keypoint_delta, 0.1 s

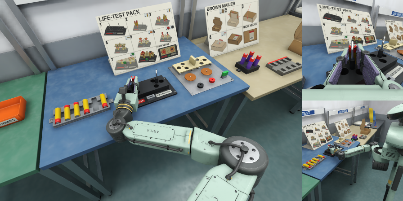R -108 444 514, 11 0 99, 99 0 -11, 21. Base. Camera 517, -4 74 67, 100 5 0

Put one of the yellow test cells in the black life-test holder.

R500500499489500501509500499 B500500500
